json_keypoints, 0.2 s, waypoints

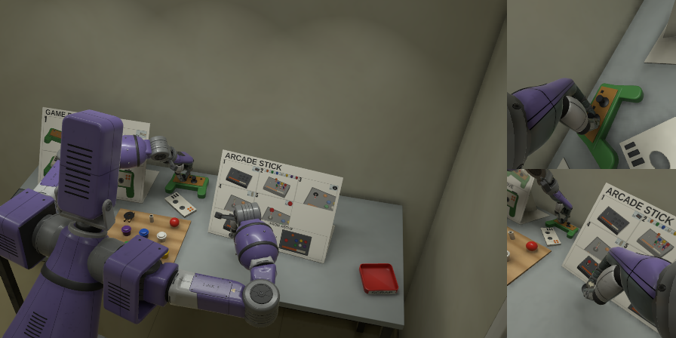R 484 -246 112, -7 20 -98, 94 33 0, 1, tips 16 34 124, 16 55 125, 7 45 63, -10 43 56. L 703 90 43, 3 8 -100, -96 29 0, 0, tips 16 -36 124, 16 -57 125, 7 -45 62, -10 -43 56. Base. Camera -601 -822 1400, 70 33 -64, 46 -89 4
{"right": {"points": [492.7, -270.6, 229.6, 474.5, -249.9, 112.3, 494.3, -243.0, 112.3], "thumb": [15.7, 34.0, 123.7], "index": [16.2, 55.2, 125.0], "middle": [6.6, 44.8, 62.8], "ring": [-10.3, 43.0, 56.1]}, "left": {"points": [699.7, 79.8, 162.5, 693.2, 92.9, 43.0, 712.7, 86.9, 43.0], "thumb": [16.2, -35.6, 123.7], "index": [16.0, -57.1, 124.5], "middle": [6.6, -44.9, 62.1], "ring": [-9.8, -42.6, 55.6]}, "base": [0.0, 0.0, 0.000]}

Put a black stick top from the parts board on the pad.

{"right": {"points": [492.3, -270.6, 230.0, 474.6, -249.7, 112.7, 493.5, -243.1, 112.8], "thumb": [17.1, 46.2, 119.7], "index": [18.2, 42.8, 120.4], "middle": [6.6, 44.8, 62.6], "ring": [-10.3, 42.4, 56.5]}, "left": {"points": [700.1, 79.8, 165.2, 693.2, 93.0, 45.6, 712.8, 86.9, 45.6], "thumb": [15.7, -43.1, 121.2], "index": [17.5, -49.1, 122.0], "middle": [6.6, -44.5, 62.6], "ring": [-9.8, -41.9, 56.3]}, "base": [-0.1, 0.0, 0.000]}
